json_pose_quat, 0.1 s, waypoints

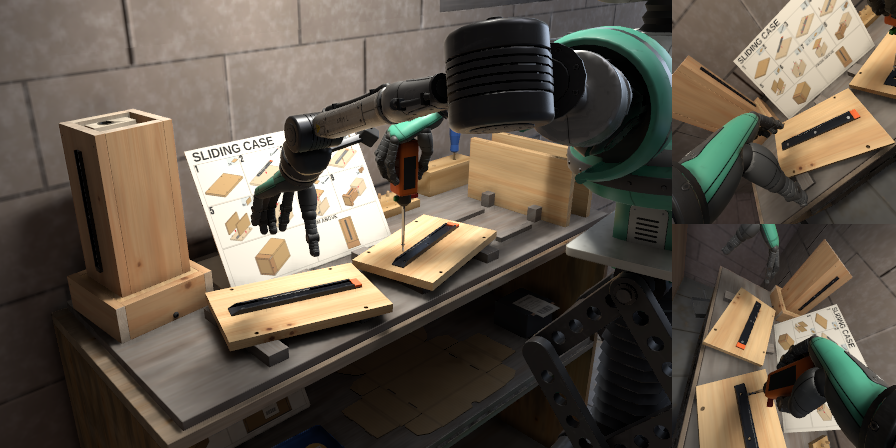R 409 98 1059, 9 0 -100, 60 80 5, 35, tips 3 18 123, 23 66 125, 6 71 126, -11 76 122, -28 82 110. L 395 399 1040, -1 -1 -100, -97 26 1, 96, tips 15 12 123, 21 -106 124, 4 -106 125, -13 -107 122, -28 -104 102. Base. Camera -309 1041 1454, 64 -67 -38, -73 -68 -3
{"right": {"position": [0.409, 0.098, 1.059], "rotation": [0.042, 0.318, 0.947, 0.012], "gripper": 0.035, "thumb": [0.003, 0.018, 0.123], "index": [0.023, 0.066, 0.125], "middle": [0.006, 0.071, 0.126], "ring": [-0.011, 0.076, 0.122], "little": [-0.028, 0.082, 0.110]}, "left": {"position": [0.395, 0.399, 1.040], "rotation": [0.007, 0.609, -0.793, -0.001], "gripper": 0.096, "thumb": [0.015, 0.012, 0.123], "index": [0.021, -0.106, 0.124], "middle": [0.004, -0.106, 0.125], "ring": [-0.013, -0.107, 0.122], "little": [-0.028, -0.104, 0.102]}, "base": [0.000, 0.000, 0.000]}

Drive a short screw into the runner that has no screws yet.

{"right": {"position": [0.403, 0.104, 1.054], "rotation": [0.041, 0.320, 0.946, 0.013], "gripper": 0.021, "thumb": [0.006, 0.041, 0.118], "index": [0.022, 0.056, 0.123], "middle": [0.004, 0.062, 0.123], "ring": [-0.011, 0.074, 0.122]}, "left": {"position": [0.395, 0.398, 1.040], "rotation": [0.007, 0.611, -0.791, -0.001]}}
